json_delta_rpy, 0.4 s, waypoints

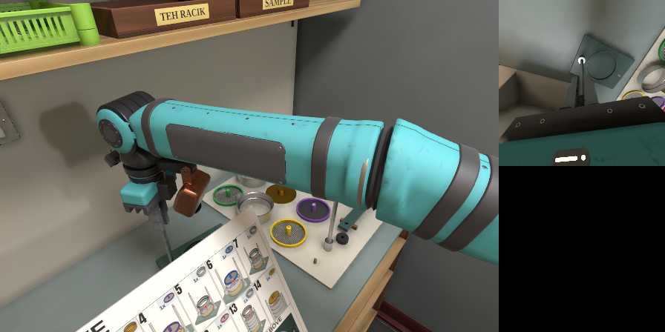R 715 350 989, 0 0 -100, 69 -72 0, 10. Base. Camera 252 413 1407, 71 -43 -56, -54 -84 -3

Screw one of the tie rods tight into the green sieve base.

{"arm": {"position": {"x": -0.4, "y": -0.4, "z": -1.6}, "rotation": {"roll": 0.0, "pitch": 0.1, "yaw": 14.8}, "grip": 0.21}}
